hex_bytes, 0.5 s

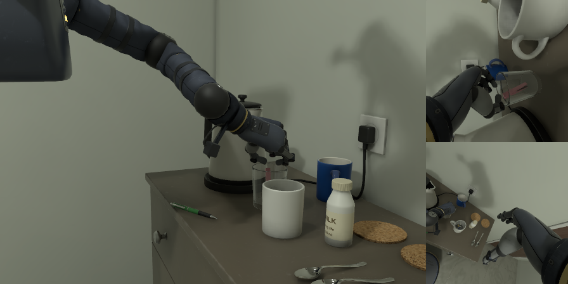R 61 -184 622, 0 100 0, 93 0 36, 96, tips 15 -12 123, 21 106 124, 4 106 125, -13 107 122, -28 104 102. L 137 231 918, 23 72 65, -95 0 33, 9, tips 17 -30 106, 18 -64 108, 7 -44 74, -10 -41 66, -21 -39 59. Camera 1277, 0 19 98, 100 0 0

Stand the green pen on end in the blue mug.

8008008008008008000008008008008008008008008008008008008008008008007F987676571093C6E3E78800800800800800800800800800800800800800800800
